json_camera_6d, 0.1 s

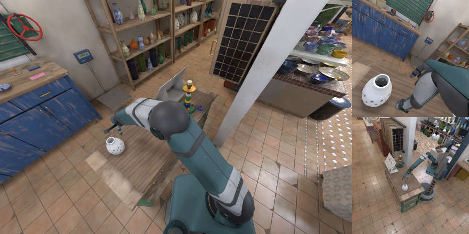R -367 80 745, -16 70 70, -63 -61 47, 48, tips 15 3 124, 15 90 126, 6 44 74. Base. Head 7 52. Camera 847, 0 -62 -79
{"arm": {"position": [-0.367, 0.080, 0.745], "rotation": [-0.759, 0.364, -0.539, -0.631, -0.614, 0.474], "gripper": 0.048, "thumb": [0.015, 0.003, 0.124], "index": [0.015, 0.090, 0.126], "middle": [0.006, 0.044, 0.074]}, "base": [0.000, 0.000, 0.000], "head": [0.119, 0.903]}

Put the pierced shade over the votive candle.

{"arm": {"position": [-0.404, 0.113, 0.738], "rotation": [-0.706, 0.427, -0.565, -0.696, -0.565, 0.443], "gripper": 0.048, "thumb": [0.015, 0.004, 0.124], "index": [0.015, 0.090, 0.126], "middle": [0.006, 0.044, 0.074]}, "base": [0.000, 0.000, 0.000], "head": [0.118, 0.903]}
